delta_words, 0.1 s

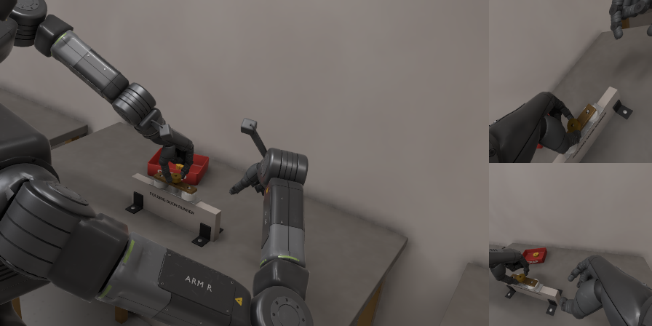R 53 596 1012, -57 74 36, 54 0 84, 21, tips 15 22 125, 15 72 126, 6 44 74, -10 40 66, -21 39 60. L -99 660 1138, -1 100 0, -79 -1 -62, 11, tips 17 -29 124, 15 -64 125, 7 -45 63, -10 -43 56, -22 -42 51. Base. Camera 787, 5 47 88, 100 -10 0

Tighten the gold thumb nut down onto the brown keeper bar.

R right 0 tipaway 0 open 1t500500500i500500500m500500499r500500500l499500499 L down 1 cw 18 close 11t498498499i500501499m500500500r500500500l500500500 B500500500
